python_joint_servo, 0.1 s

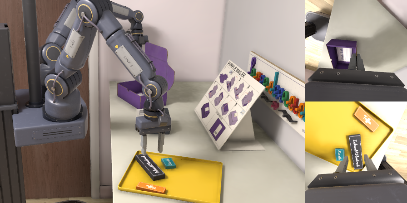R joints 42 18 -11 102 -13 44 -135, 297 -530 932, 0 0 -100, -100 -2 0, 49. L joints 12 35 2 70 -6 72 -89, 556 305 1038, 4 -26 -97, 98 20 -1, 2. Torso joints 551. Base. Camera -141 -1544 1518, 37 86 -35, 93 -38 4
right.servo_j([0.734, 0.320, -0.188, 1.788, -0.224, 0.774, -2.359])
right.gripper.move(0.049)
left.servo_j([0.216, 0.612, 0.026, 1.214, -0.102, 1.262, -1.546])
left.gripper.move(0.002)
torso.move(0.551)
base.move(0.000, 0.000, 0.000)

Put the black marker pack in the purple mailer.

right.servo_j([0.735, 0.330, -0.189, 1.793, -0.225, 0.758, -2.357])
left.servo_j([0.214, 0.612, 0.025, 1.214, -0.104, 1.263, -1.544])
left.gripper.move(0.003)
